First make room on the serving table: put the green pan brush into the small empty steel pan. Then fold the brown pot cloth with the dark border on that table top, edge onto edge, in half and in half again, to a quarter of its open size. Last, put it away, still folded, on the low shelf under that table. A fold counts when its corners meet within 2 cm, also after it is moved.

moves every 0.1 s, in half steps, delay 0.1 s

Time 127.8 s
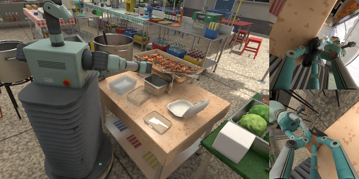C534 R434678558450577539560564452016t500484647i514508647m486508647e526623503 L426682562583510445552450569007t500508646i518490647m494499647e348642539

hold
hold
L498498496
hold
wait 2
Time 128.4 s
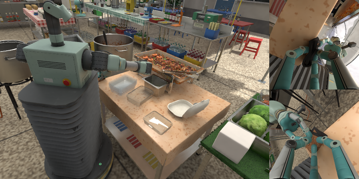C534 R434678558450577539560564452016t500484647i514508647m486508647e526623503 L426682562583510445552450569007t500508646i518490648m495499647e348642539

Ri502502500
L499496494
hold
hold
Ri501502501
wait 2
R500484497502498501500t500491500i509506501m490506500
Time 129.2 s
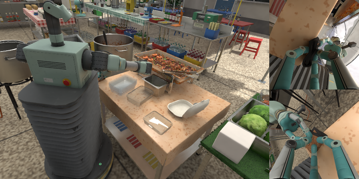C534 R434678558450577539560564452017t500484647i514508646m486508647e526623503 L426682562583510445552450569007t500508646i518490648m495499647e348642539

R502466494504496501500t500483500i519512500m480512499
R506448489509490502500t500477500i529517499m471517498
R509438484513482500500t500478500i525514498m476514499
R517434485520474500500i512506500m489506500 L499488494
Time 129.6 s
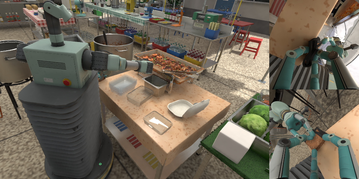C534 R435672557448575540562566456061t500465647i534521647m466520646e527620502 L426682562583510445552450569007t500508646i518489648m495499647e348642539

R522434484526468499500i502500500m498501501 L499478494
R528440486527466501500 L498466496
R531446489526464499500 L498458496501502498500
R534452491526464499500m501499500e533450463 L499452494503504492500
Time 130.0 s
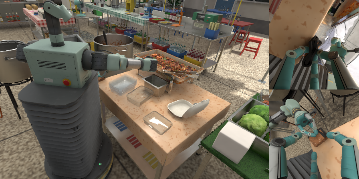C534 R439662554441570540568570478077t500454647i541523646m459524647e533613496 L426679562583510445552450569007t500508646i518490647m495499647e345642539

R533452493527466501500i499500500e531450463 L503450490502508487500
R533454493527466501500e525460464 L504452488503510482500
R532456491527466501500e522466464 L505452486505510481500
R525464494527464501500 L507456485506510479500
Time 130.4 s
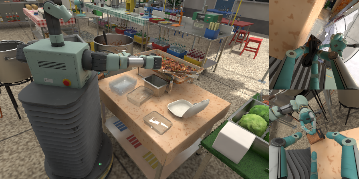C534 R445654553433564537570571504076t500454647i540523646m460523647e539605489 L427671561581506441552445566007t500508646i517489647m494499647e343640541

R516472495527464501500 L507458485504510478500
R508480496527464501500 L504458485503512480500
R507484498527464501500 L505456486503512480500
R505488496527464501500 L507456485506512479500
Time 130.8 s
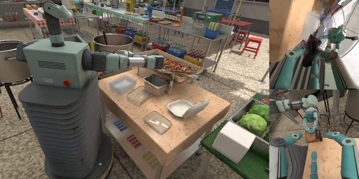C534 R448649552425558532566569530076t500454647i540523646m460523647e541602485 L428664558577498436549437561007t500508646i517489647m494499647e345640541

R505486496527464501500 L507458485506510479500
R504486495530464500500 L504462485505510481500
R504486495530464500500 L502466487502508484500
R504486495529464502500 L501474488502508487500
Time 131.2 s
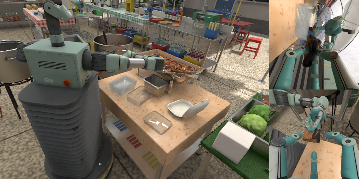C534 R449647552419553525557562554076t500454647i540523646m460523647e541604484 L429657556572491431544430556007t500509646i517489647m494499647e348638542

R505486496527464501500 L502480491502506491500
R505486496527464501500 L500486493
R504486498528466499500
R504488498526468499500
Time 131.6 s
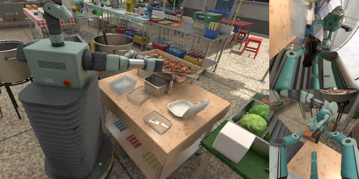C534 R451645551415550515543552574076t500454647i540523646m460523647e541607484 L429654555570488429543428554007t500509646i517489647m494499647e350637543

R504488498523470500500
R502490497520474500500
R502490497516480499500
R501494498510488500500
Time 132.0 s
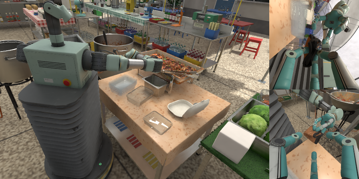C534 R451644551413548507529541586076t500454647i540523646m460523647e539608487 L429654555569488429543428554007t500509646i517489647m494499647e350637543

hold
hold
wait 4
R496498499
hold
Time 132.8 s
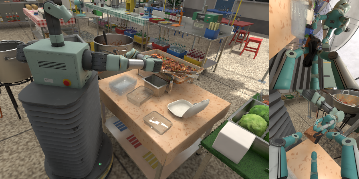C534 R452644551412548505526538589076t500454647i540523646m460523647e539608487 L429654555569488429543428554007t500509646i517489647m494499647e350637543

hold
R497496498
L498496496501500498500
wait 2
R487514498500502503500t500505500i496497500m504498500
R474530495501504506500
